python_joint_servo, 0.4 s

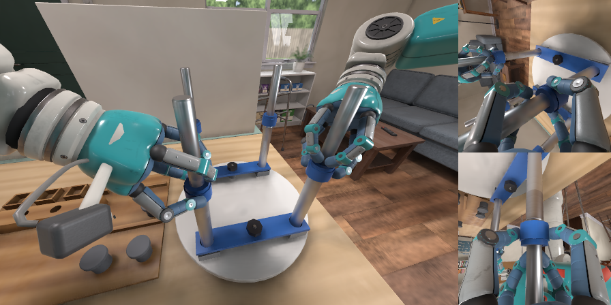R joints 56 61 -68 104 -54 75 42, 324 -181 1016, -52 54 -66, -83 -16 53, 30, tips 0 -32 123, 32 0 122, 0 11 116, -11 0 116. L joints 92 44 -113 130 2 -23 131, 318 0 1016, 14 -75 -64, -78 32 -54, 29, tips 0 31 122, 12 0 117, 0 -12 117, -32 0 122. Torso joints 559. Base. Head -8 36. Camera 163 -12 1168, 80 -11 -59, -14 -99 0
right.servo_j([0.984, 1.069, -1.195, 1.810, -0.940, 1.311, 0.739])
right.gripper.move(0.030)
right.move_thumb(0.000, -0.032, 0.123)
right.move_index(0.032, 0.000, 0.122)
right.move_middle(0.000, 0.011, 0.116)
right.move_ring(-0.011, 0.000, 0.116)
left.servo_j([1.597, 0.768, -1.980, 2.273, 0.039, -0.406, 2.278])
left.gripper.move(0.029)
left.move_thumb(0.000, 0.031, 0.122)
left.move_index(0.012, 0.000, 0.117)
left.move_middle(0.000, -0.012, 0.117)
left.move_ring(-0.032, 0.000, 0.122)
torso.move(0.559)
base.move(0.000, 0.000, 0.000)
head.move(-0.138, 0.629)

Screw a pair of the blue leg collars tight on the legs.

right.servo_j([0.880, 1.239, -1.184, 2.014, -0.979, 0.931, 1.005])
right.gripper.move(0.014)
right.move_thumb(0.000, -0.017, 0.117)
right.move_index(0.010, 0.000, 0.114)
right.move_middle(0.000, 0.010, 0.115)
right.move_ring(-0.010, 0.000, 0.115)
left.servo_j([1.688, 0.726, -2.052, 2.044, -0.037, 0.157, 2.128])
left.gripper.move(0.014)
left.move_thumb(0.000, 0.016, 0.117)
left.move_middle(0.000, -0.011, 0.117)
left.move_ring(-0.010, 0.000, 0.114)
torso.move(0.562)
